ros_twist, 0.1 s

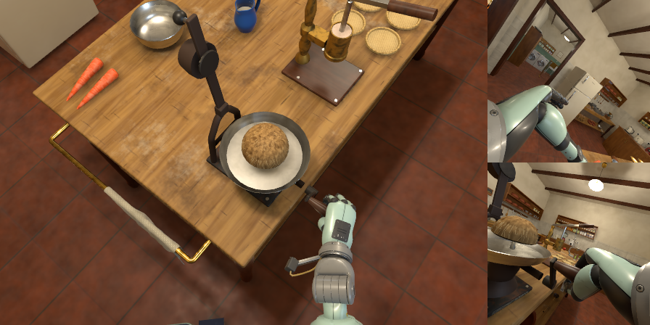R 508 -577 941, 59 -4 -81, 72 -45 54, 0, tips 15 47 121, 17 55 126, 4 45 122, -12 47 122. L 437 428 1197, 76 -61 -23, -64 -76 -10, 96, tips 15 12 123, 21 -106 124, 4 -106 125, -13 -107 122. Camera 253 -383 1785, 41 -2 -91, -11 -99 -3

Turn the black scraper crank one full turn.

right_twist: {linear: {x: 0.112, y: -0.089, z: -0.003}, angular: {x: -0.09, y: -0.08, z: -0.01}}
right_gripper: {position: 0.000}
right_thumb: {thumb_x: 0.000, thumb_y: 0.000, thumb_z: 0.000}
right_index: {index_x: 0.000, index_y: 0.000, index_z: 0.000}
right_middle: {middle_x: 0.000, middle_y: 0.000, middle_z: 0.000}
right_ring: {ring_x: 0.000, ring_y: 0.000, ring_z: 0.000}
left_twist: {linear: {x: 0.000, y: 0.000, z: 0.000}, angular: {x: 0.00, y: 0.00, z: 0.00}}
left_gripper: {position: 0.096}
left_thumb: {thumb_x: 0.000, thumb_y: 0.000, thumb_z: 0.000}
left_index: {index_x: 0.000, index_y: 0.000, index_z: 0.000}
left_middle: {middle_x: 0.000, middle_y: 0.000, middle_z: 0.000}
left_ring: {ring_x: 0.000, ring_y: 0.000, ring_z: 0.000}
